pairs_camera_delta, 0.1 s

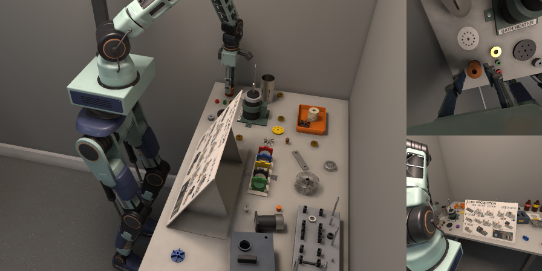R 113 -219 1842, 0 74 67, -25 65 -72, 54. Base. Camera 1109, 0 -75 -66

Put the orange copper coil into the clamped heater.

position x=+0 y=+4 z=+3 rotation rx=+0.0 ry=+0.1 rz=-0.1 | base forward=+0 left=+0 turn_left=+0.0
